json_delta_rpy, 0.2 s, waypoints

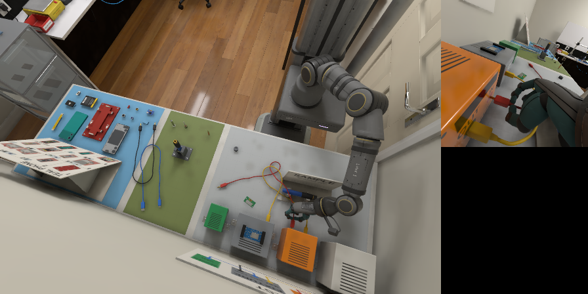R 613 55 34, 42 -7 -91, -16 -99 0, 0, tips 15 33 90, 20 46 92, 6 38 52. Base. Camera 729 -140 900, -34 -18 -92, -31 95 -7

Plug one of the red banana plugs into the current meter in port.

{"arm": {"position": {"x": 1.7, "y": 1.2, "z": 0.4}, "rotation": {"roll": 0.1, "pitch": -0.1, "yaw": 0.8}, "thumb": {"thumb_x": 2.0, "thumb_y": 13.0, "thumb_z": -8.0}, "index": {"index_x": -2.0, "index_y": -12.0, "index_z": -8.0}, "middle": {"middle_x": 0.0, "middle_y": 0.0, "middle_z": -0.1}}, "base": {"forward": 0.8, "left": -0.6, "turn_left": 0.0}}
